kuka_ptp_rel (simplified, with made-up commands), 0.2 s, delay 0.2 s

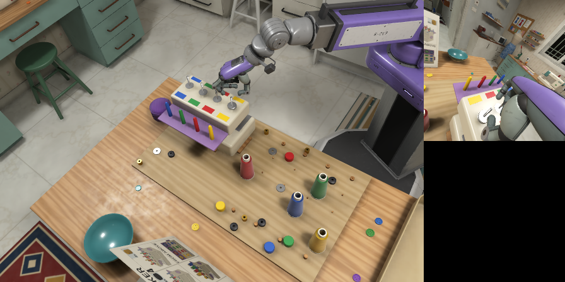R joints 10 103 34 -6 -59 20, 696 -101 254, 15 8 -99, 89 -44 10, 18, tips 17 22 105, 17 74 105, 6 36 86, -9 31 78, -18 32 70. Torso joints 693. Base. Camera 984 562 1037, -17 -56 -81, -89 43 -11

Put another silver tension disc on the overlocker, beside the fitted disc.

PTP_REL {A1 -0.01, A2 0.72, A3 1.7, A4 0.02, A5 -0.72, A6 -0.06}
GRIP(18.5)
